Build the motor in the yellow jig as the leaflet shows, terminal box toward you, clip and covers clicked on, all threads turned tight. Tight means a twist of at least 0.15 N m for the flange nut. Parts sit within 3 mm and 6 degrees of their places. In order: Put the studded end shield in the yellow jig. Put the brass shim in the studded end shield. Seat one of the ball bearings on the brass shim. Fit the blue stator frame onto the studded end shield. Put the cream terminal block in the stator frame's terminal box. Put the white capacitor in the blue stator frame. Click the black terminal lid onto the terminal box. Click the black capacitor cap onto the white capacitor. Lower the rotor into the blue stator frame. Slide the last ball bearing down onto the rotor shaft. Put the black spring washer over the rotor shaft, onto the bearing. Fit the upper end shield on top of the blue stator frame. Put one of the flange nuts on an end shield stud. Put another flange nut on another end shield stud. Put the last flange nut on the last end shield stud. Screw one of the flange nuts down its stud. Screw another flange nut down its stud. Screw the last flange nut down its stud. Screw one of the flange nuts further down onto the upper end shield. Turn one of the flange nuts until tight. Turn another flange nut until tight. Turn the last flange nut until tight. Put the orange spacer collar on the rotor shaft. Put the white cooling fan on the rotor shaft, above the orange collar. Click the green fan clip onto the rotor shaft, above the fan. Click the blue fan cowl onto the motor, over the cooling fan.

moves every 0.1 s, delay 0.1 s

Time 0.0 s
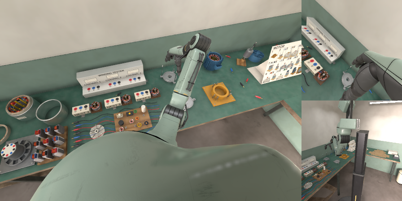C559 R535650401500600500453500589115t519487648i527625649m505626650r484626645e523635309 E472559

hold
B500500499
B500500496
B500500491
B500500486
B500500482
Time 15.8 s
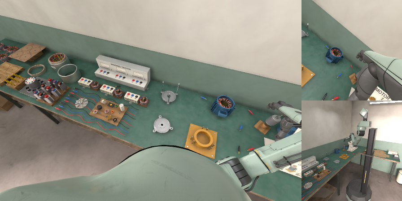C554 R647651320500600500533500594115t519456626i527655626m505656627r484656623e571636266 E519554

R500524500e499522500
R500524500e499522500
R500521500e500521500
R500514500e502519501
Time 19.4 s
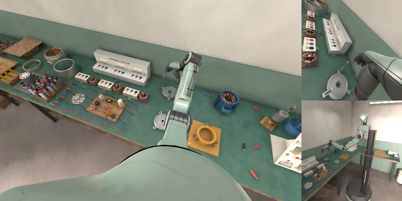C554 R538669417498600496464503593115t520473639i527639640m505640641r484640637e528633314 E519554

hold
hold
R500512500
R500525500
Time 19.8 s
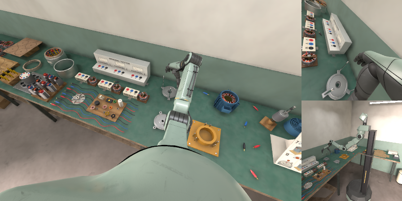C554 R538669417498600497464502593115t520473639i527639640m505640641r484640637e528633314 E519554

R501533500500500501500
R501536500
R501536500
R500532500
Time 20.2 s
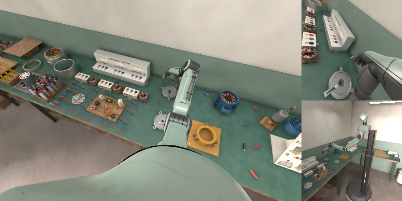C554 R538683417497600496464502593115t520473639i527639640m505640641r484640637e528635312 E519554

R500530499
R499531499
R500532500
R500530500
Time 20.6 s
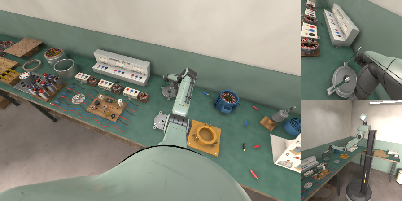C554 R538697417497600496464502593115t520473639i527639640m505640641r484640637e528635311 E519554

R500524500
R500517500
R500509500
hold
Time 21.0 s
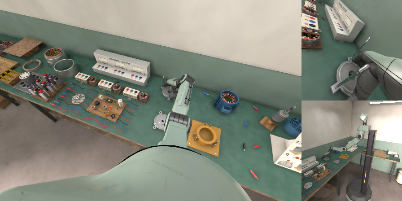C554 R538708417497600497464502593115t520473639i527639640m505640641r484640637e528634313 E519554

hold
hold
Rt500502501i500499501m500498501r500498501
Rt500505504i500495504m500495504r500495504
Rt500508506i500492506m500491506r500492506
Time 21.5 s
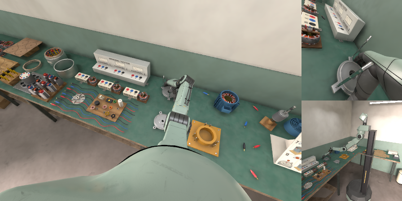C554 R538709417497600497464502593115t520474640i527639641m505639642r484639637e528634313 E519554

Rt500510506i500489506m500489506r500490506
R500502499t500509505i500489506m500487506r500489505
Rt500509504i500498501m500485504r500489503
Rt500509503m500485503r500489501
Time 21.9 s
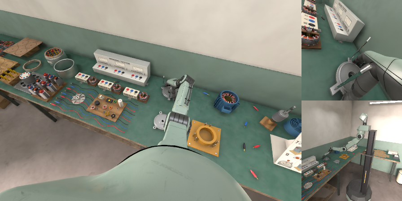C554 R538708418497600498464500593115t519484647i527630647m505633648r484627645e528634313 E519554

Rt500510502m500485502r500494500
Rt500505501i500501499r500495500
Rt500504500r500499500
Rt500501500i500497501m500501500r500504500
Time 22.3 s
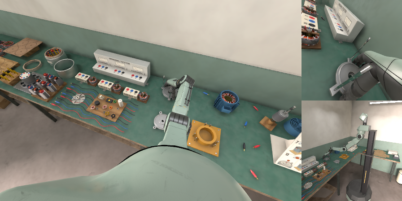C554 R538708418497600499464500593115t520493649i527631646m505628648r484619645e528634312 E519554

Rt500513502i500491503m500497500
Rt500526503i500484505m500493501
Rt501535502i499480505m500487502
Ri499480505r500500501
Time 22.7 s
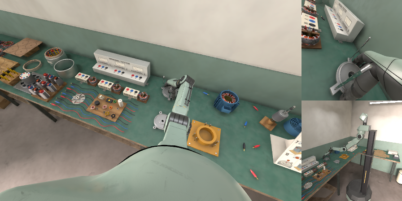C554 R538708418497600499464500593113t520497650i528629647m505629648r484623645e528635313 E519554

hold
R499503499t501531501i499479505r500497501
R500495498499501499500r500496501
R502485495499502499500
R505477489500504500500
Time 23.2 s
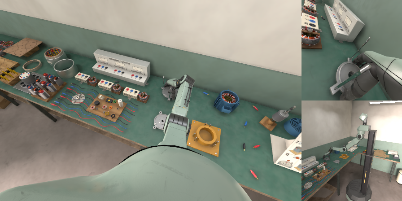C554 R538707416498600498465501594112t520497650i528629647m505628648r484621646e527635311 E519554

R509476482500507500500
R511477477500509500500
R515478473500511500500
R517480469499512500500
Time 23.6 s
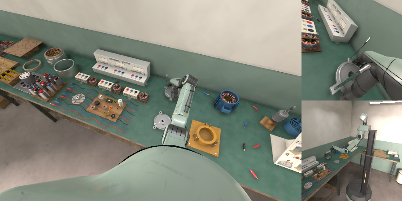C554 R542697408497600499476501597112t520497650i528629647m505628648r484621646e526644302 E519554

R518480465499514501500
R520478462500515500500
R521479460500515500500
R521480460500516500500
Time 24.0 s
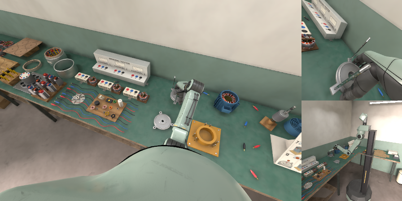C554 R551688392497600500497500600112t520497650i528629647m505628648r484621646e524652289 E519554

R522484459499516500500
R522488458499516500500
R522492458499517500500
R523496457499517500500
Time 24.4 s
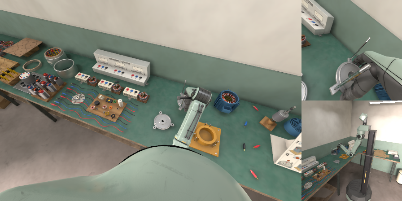C554 R560682374497600501522500598112t520497650i528629647m505628648r484621646e522658276 E519554

R523498457500517500500
R523499457500517500500
R522500457499517499500
R522501456499517499500
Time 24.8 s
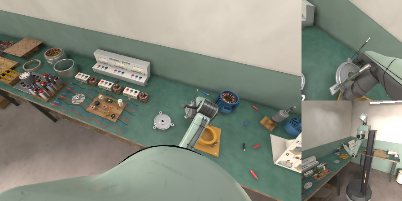C554 R570682355496600502547500588112t520497650i528629647m505628648r484621646e518663264 E519554

R523503457500517500500
R523506457500517500500
R521508459499516499500t499532501i498480504m501488501r501498500
R519509462499515499500
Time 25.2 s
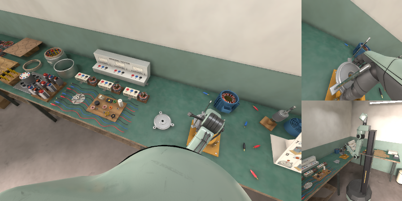C554 R579684336497600503568500573112t520497650i528629647m505628648r484621646e513665253 E519554

R514511474499510499500
R508513486499506500500
R504509494i498481505m501488502r501500500
hold
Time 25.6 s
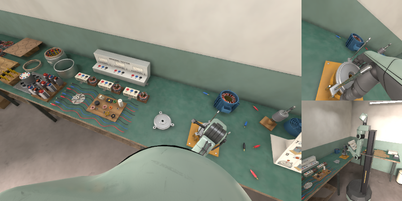C554 R584690326497600503577501563112t519497650i527628647m505628648r484621646e508666247 E519554

hold
R499499500500500499500r500498500
hold
hold
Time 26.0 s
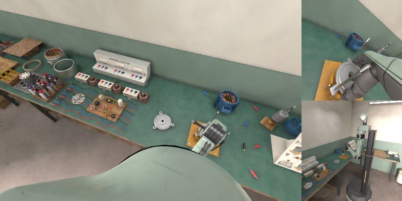C554 R585690326498600502577500563112t519497650i527629647m505628649r484621646e508666247 E519554

R500503501r501500500
R500507502501500500500
R500509502
R500508500t501532501r500498500
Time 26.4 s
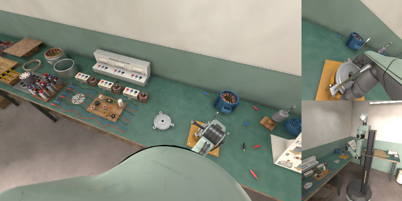C554 R585693327498600503577500563112t519497650i527629647m505628649r484622646e507666246 E519554

R500507500
R500507500
Rr500501500
hold
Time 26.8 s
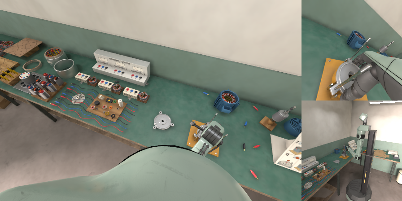C554 R585696327498600503577500563112t519497650i527629647m505628649r484621645e507666245 E519554

hold
R500501499t500524502i499486504m501491501r500499500
Rt500508501i500495501m500497500r500499500
R500500500t500499500i500500499m500501500r500501500
R500500500i500501500
Ri500501499m500501499r500502500
Rt500500501m500501499
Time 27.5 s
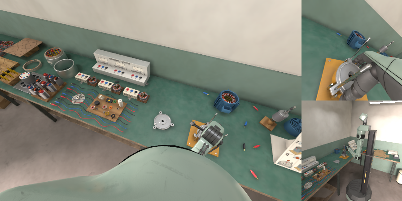C554 R585696327498600503577500563115t520495649i528631647m505630649r484623646e506666245 E519554

Rt500498500i500503498m500503498r500503500
Rt500490497i499507496m500506496r500509496
Rt500483492i499510493m500509494r500512494
Ri500506496m500506496
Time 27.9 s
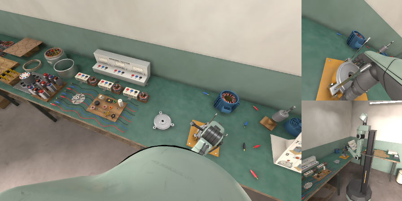C554 R585696327498600503577499563115t520488648i527635643m505634645r484629644e506666245 E519554

R499500500i500502498m500502498
Rt500497499i500498502m500499501
Ri500497502m500498502
Rt500499498i500497502
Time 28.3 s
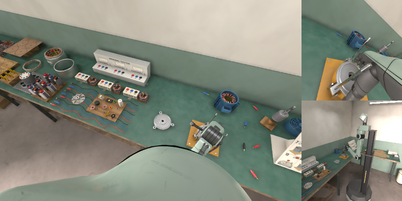C554 R584696327498600503577499563115t520477643i527638641m505638643r484636640e506666245 E519554

hold
R501500500
hold
hold
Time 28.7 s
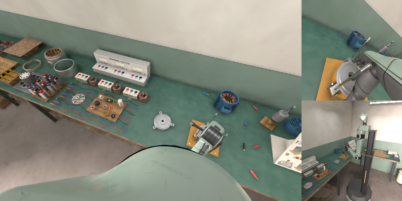C554 R585697327498600503577499563115t520477641i527636642m505637644r484637640e506666245 E519554

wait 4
R500498500
R500491500
R500483500
R500478500
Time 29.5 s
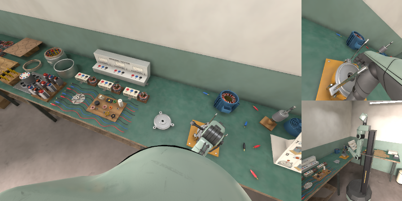C554 R585694327498600503577499563115t520477641i527636642m505636644r484637640e507666246 E519554

R500477500
R500478500
R500478500
R500477500
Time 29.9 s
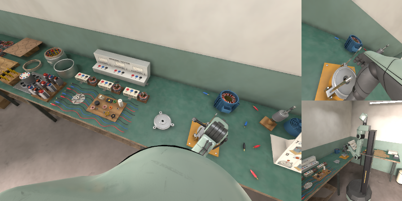C554 R585684327498600503577499563115t520477641i527636642m505636644r484637640e509665248 E519554

R500477500
R500477500
R500475501
R500474500
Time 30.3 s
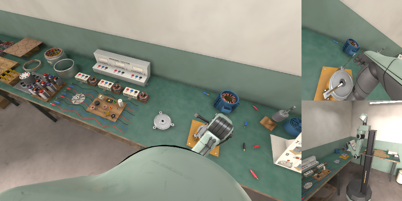C554 R585674327498600503577499563115t520477641i527636642m505636644r484637640e513665252 E519554

R500475500
R500485500
hold
hold
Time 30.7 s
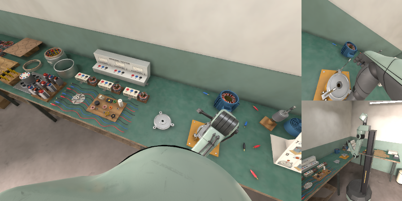C554 R584665327498600503577499563115t520477641i527636642m505636644r484637640e518664256 E519554

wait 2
Rt500501501i499498501m500491501r500498500
Rt500504503i497495503m500458497r499473503
Rt500508505i494492505m501431477r500431487
Rt500509505i494491505m503432451r502422458
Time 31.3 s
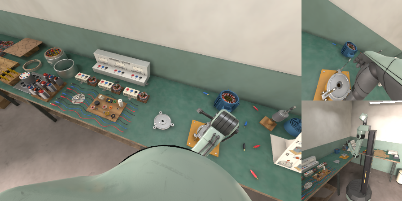C554 R585665327498600503577499563115t520479643i525633644m505608644r483619642e518664257 E519554

Rt500508504m503460456r504444443
Rt500504502m502488473r503479459
Rm500497489
Rm500498493r500499492
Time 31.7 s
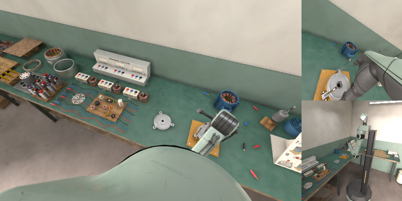C554 R585665327498600503577499563083t519487648i520625648m508554595r487548587e518664257 E519554

R500498500t500501500i500498500r500500494
R500485500t500505501i500495501
R498472503t500508501i500493501
R489469516t500510501i500491501
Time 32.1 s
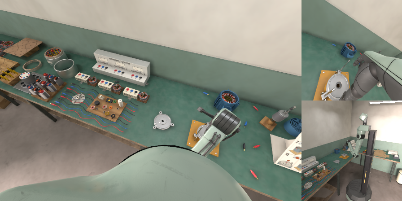C554 R584661327498600504577499563077t520490648i520621649m508552590r487548580e519663258 E519554

R479473531500501500500t500510500i500490500
R470484544500502500500t500510500i500490500
R465495550499502500500t500510500i500490500
R463499552499502500500t500509499i499489497
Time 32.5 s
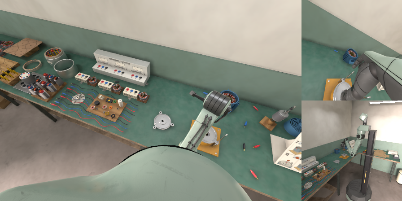C554 R574652342498600503579499562058t520503649i520609650m508552590r487548580e523660270 E519554

R463500553500502500500t500510493i500489491
R463500554501502500500t501511486i501490486
R463500554501502500500t501510484i502491484
R461500552501503500500t501506488i502491490
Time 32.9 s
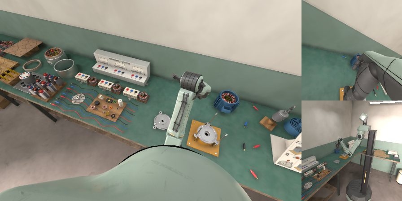C554 R558652366499600502581499559036t521518639i521593638m508552590r487548580e518656283 E519554

R458500551501503500500t501505492i501496495
R454500547501502500500t501504497i500501500
R451500542500502500500t501506497i501497498m500500499r500500499
R446500536500503500500t500498501i500498500m501500500r500501500
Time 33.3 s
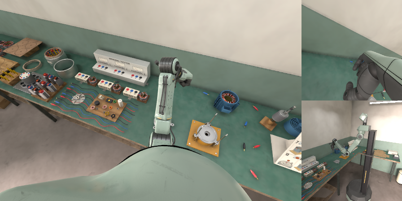C554 R539652387499600502583499555027t522524629i522588631m508552590r487548580e511650297 E519554

R443499531501504500500t500501500r500501500
R441500525501504501500t500504499i500497499
R439502521501503501500t501511497i501491497m500500497r500500497
R438506514500503500500t500501500i500501500m499500500r500499500
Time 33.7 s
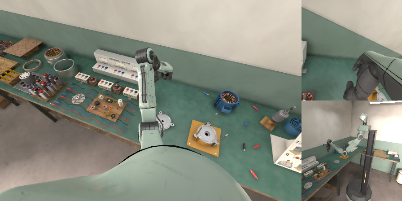C554 R513652400499600502587500550021t522528628i523584630m509552589r487549580e499643307 E519554

R438511506500503500500t500497501
R439517496500503500500
R441523488500503501500
R446528479500503501500
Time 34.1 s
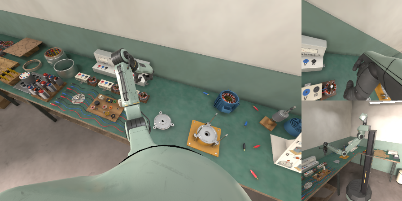C554 R486658401500600502589499546022t522527629i522586630m508552589r487548580e485639309 E519554

R450531473500503501500
R452532471500502500500
R452532471500502500500
R451532470500503501500
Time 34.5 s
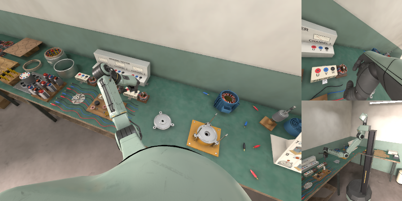C554 R463672390500600502591499542023t522527629i522586630m508552589r487548580e475643301 E519554

R452532470499503501500
R452532471499502500500
R452532471499502500500
R452531471499502501500
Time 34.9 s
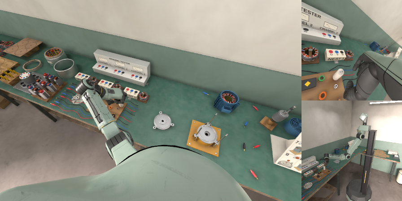C554 R442686377501600502593498538023t522527629i522586630m508552589r487548580e467645293 E519554

R455530472500502501500
R466527479500502501500
R480523488
R492513495
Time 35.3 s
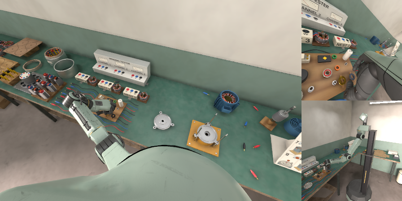C554 R425699366501600502594499535023t522527629i522586630m508552589r487548580e458642289 E519554

hold
hold
R498508506
R496517511
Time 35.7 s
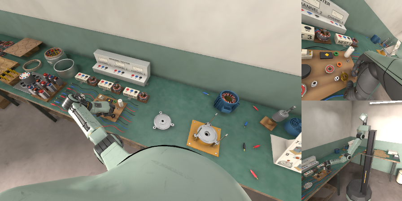C554 R423702366500600502594499535023t522527629i522586630m508552589r487548580e457642289 E519554

R497517509
R500514504
R501507501500500501500
hold
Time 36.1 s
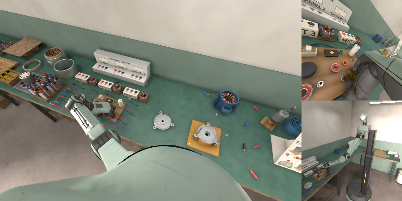C554 R423709369500600501594500535023t522527629i522586630m508552589r487548580e455638292 E519554

hold
hold
R499501500t500502500i500498500
Rt500505500i500495500
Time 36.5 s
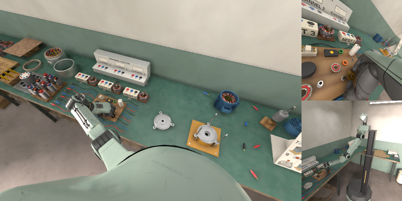C554 R423709369499600501594500535023t522527629i522586630m508552589r487548580e455639292 E519554

hold
Ri501495500
Rt500502500i501495500
R500501500i501495500
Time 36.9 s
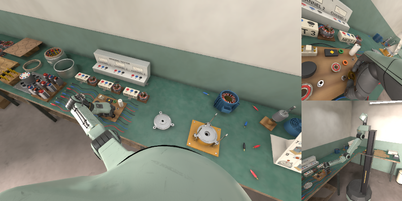C554 R422709369499600502594500535015t522532629i523580630m508552589r487548580e455638292 E519554

Rt500502500i500495500
Rt500498500i499500500
Rt500501499i500498499m500500499r500501499
Rt500502499m500500496r500500496
Rt500504499i500496499
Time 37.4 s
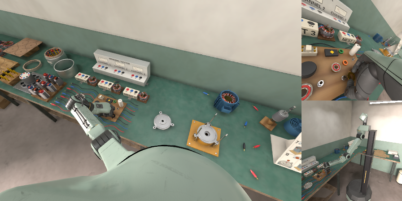C554 R422709369499600502594500535014t522532629i523577630m508552589r487548579e455638292 E519554

Rm500500496r500500496
R502494501m501500496r500500497
R505482503r500500497
R512469511i500497499m500500496r500500497
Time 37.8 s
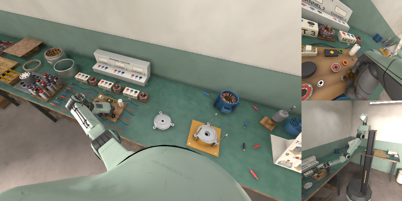C554 R423708369499600501594500535011t522534629i524576630m508552584r487548574e455639292 E519554

R523461521500499500500m500500496r500501497
R531457528
R534457530500498499500m500501498r500501498
R534457531500498499500
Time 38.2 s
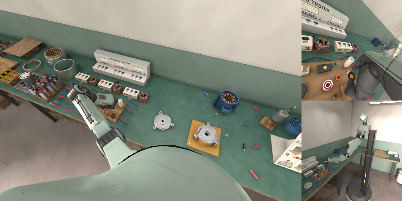C554 R431692377499600501593501536011t522534629i523576631m508552579r487549571e460640295 E519554

R534457530500498500500m500501499r500502499
R535457529
R537459528500498499500
R541462526500498499500
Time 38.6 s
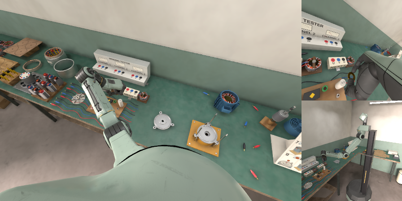C554 R447673390499600501592501539011t522534629i523576631m508554578r487551569e466637303 E519554

R547468523500498500500
R553475517501497500500
R558484511501496499500
R561491506500496499500
